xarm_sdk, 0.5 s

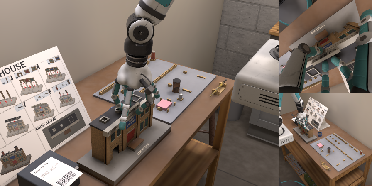R 442 246 161, 7 1 -100, 100 5 7, 30, tips 0 -24 146, 106 -34 135, 14 18 146, -13 18 146, -103 -33 138. Base. Camera -16 952 690, 45 -74 -49, -84 -54 4
arm.set_servo_cartesian([442.2, 246.2, 161.3, 176.2, -0.6, 92.7])
arm.set_gripper_position(162)
arm.move_thumb(0.0, -24.2, 146.2)
arm.move_index(106.1, -34.1, 135.2)
arm.move_middle(13.6, 18.1, 145.7)
arm.move_ring(-13.5, 17.6, 146.1)
arm.move_little(-102.5, -33.1, 137.5)
base.move(0.0, 0.0, 0.0)

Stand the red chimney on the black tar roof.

arm.set_servo_cartesian([442.0, 245.9, 171.4, 176.2, -0.6, 92.7])
arm.set_gripper_position(174)
arm.move_thumb(0.0, -23.7, 146.5)
arm.move_index(112.1, -36.1, 129.3)
arm.move_middle(14.4, 19.0, 146.5)
arm.move_ring(-14.8, 19.5, 145.9)
arm.move_little(-112.7, -36.1, 129.1)
base.move(-0.1, 0.0, 0.0)
